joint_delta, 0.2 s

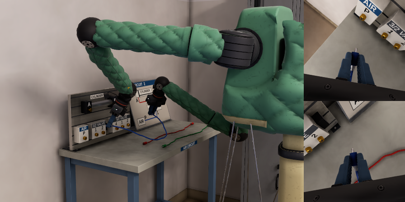R joints 19 23 -8 111 10 -100 41, 784 -371 947, 45 -19 -87, -49 -87 -6, 13. L joints 100 19 -126 103 -120 64 -59, 804 18 948, 46 15 -87, 39 -92 6, 13. Torso joints 796. Base. Camera -378 1593 1381, 50 -85 -16, -86 -51 0

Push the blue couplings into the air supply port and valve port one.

R502497468496534540455487 L491534495507459444415487 B500500500
